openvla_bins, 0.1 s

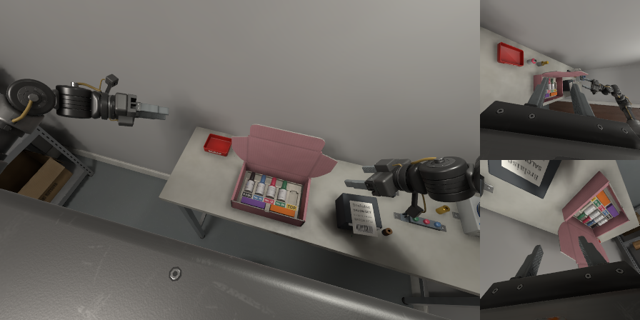R 349 48 633, -33 4 94, -82 48 -31, 70. L -228 -137 635, 87 3 48, 49 -9 -87, 44. Base. Head 15 58. Camera 793, 0 -54 -84

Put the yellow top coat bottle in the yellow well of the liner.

128 128 128 128 128 128 163 128 128 128 128 128 128 101 128 128 125 128 128
